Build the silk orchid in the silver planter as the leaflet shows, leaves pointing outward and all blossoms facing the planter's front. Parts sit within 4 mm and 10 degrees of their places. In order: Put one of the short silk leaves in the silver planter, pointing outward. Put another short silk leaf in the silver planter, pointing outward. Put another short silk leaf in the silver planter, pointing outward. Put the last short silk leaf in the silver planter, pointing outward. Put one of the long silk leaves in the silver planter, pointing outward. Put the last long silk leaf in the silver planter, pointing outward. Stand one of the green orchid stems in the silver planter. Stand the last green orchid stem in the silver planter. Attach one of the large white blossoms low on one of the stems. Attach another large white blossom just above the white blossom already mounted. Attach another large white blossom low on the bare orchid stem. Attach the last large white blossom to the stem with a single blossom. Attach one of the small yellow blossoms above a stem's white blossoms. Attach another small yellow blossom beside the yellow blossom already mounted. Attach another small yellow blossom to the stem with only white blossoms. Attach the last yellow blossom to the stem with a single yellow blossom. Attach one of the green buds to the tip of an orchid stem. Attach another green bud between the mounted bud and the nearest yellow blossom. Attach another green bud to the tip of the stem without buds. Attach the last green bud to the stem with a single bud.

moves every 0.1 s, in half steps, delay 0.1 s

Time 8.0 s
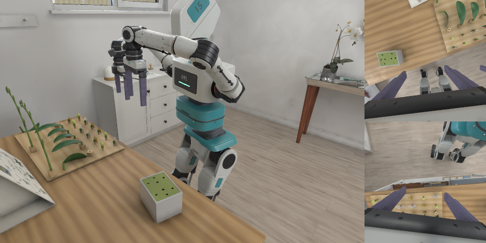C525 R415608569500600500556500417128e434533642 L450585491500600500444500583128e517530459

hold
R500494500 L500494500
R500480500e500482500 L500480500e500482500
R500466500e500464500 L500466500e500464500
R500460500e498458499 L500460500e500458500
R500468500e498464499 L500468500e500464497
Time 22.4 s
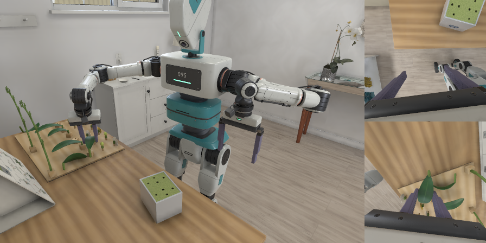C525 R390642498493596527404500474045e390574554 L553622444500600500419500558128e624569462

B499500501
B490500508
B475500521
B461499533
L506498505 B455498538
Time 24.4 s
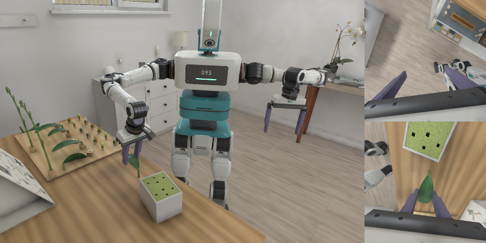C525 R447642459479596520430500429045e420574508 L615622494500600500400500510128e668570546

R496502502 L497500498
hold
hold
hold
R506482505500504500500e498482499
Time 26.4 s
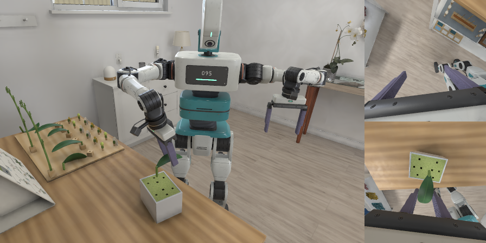C525 R495626435527595513457500591045e443563493 L615622494500600500400500510128e668570545

R559516450498578499500
R549518457498570499500
R537522465498558499500
R528524474500544500500
R518522483500526500500
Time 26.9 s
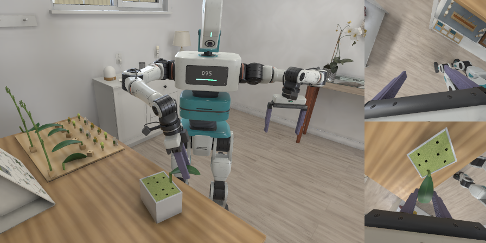C525 R507631424530595495516500599045e448565492 L615622494500600500400500510128e668570545

R506516492
R501508498498502499500
hold
hold
hold
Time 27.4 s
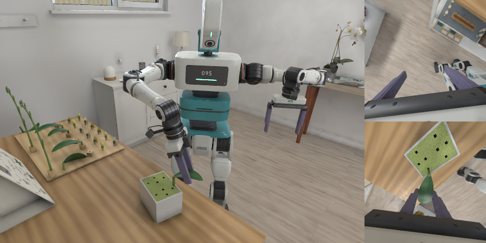C525 R508633423530595493521501598045e448566492 L615622494500600500400500510128e668570545

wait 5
R500502500502500501500
R498504499502498504500
R497508498501496506500
R498510499499494504500
R499512502500496503500
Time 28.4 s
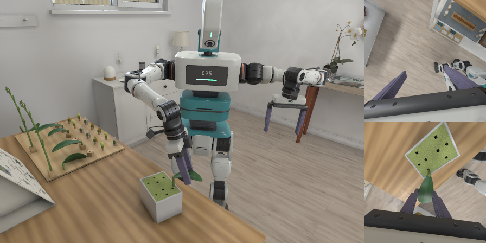C525 R508634423528596494519500598045e451566491 L615622494500600500400500510128e668570545

R499512502500498503500
R500512500
R500510500
R500508500
R500508500
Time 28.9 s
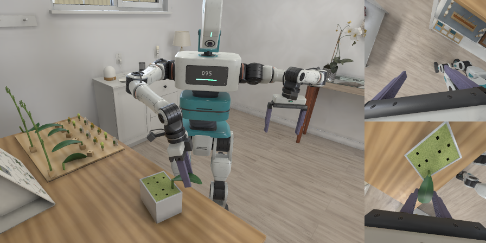C525 R508637423527596495517501599045e451567491 L615622494500600500400500510128e668570545

R500510500
R500512500
R500512500
R500510500
R500510500
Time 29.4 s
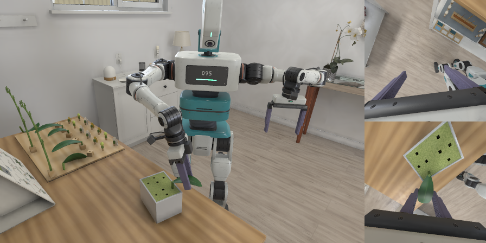C525 R508640423527596495517501599045e452569491 L615622494500600500400500510128e668570545

R500512500
R500512500
R500508500
hold
hold
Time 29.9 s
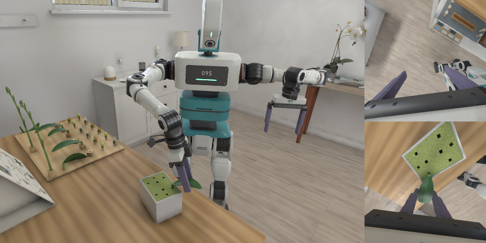C525 R508642423526596495517501599045e452570491 L615622494500600500400500510128e668570545

R500502500500500500510
R500502500500500500509
hold
hold
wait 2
R497492500
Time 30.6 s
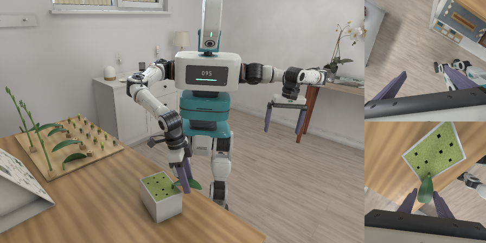C525 R508643423526596495517501599054e452570491 L615622494500600500400500510128e668570545

R492474501
R484458505
R471450511503498500500
R453454522504494501500
R424468540505486504500
